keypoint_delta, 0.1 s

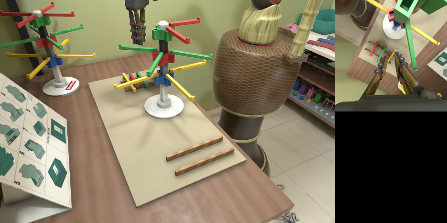R -111 346 914, 0 100 0, -49 0 -87, 22. Base. Camera 634, 0 62 78, 100 0 0

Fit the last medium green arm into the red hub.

R495556533508499494493499505 B500500500
